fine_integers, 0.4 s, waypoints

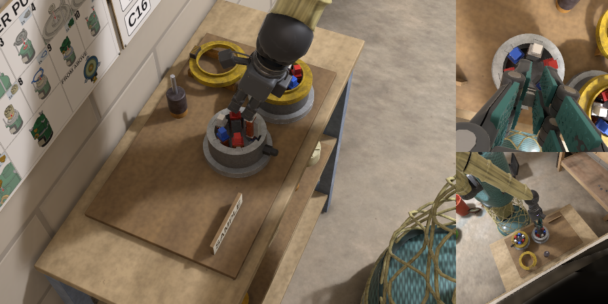R 617 -26 175, 33 -11 -94, -29 -96 1, 13. Camera 489 718 1105, 13 -56 -82, -99 -15 -5
61687,-2627,17515,30040,-4391,5307,1340

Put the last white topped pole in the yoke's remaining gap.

61625,-2600,14737,30036,-4377,5316,764
